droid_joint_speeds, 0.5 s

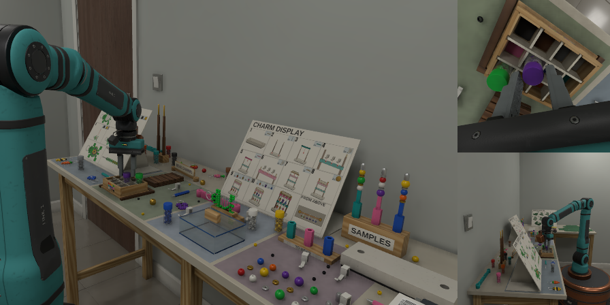R joints -35 -7 116 0 71 -5, 477 294 869, 0 0 -100, -64 76 0, 31. Base. Camera -167 -714 1233, 74 63 -23, 65 -76 5

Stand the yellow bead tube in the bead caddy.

[0.23, -0.09, -0.10, 0.00, 0.19, -0.23, 0.72, 0.000, 0.000, 0.000]
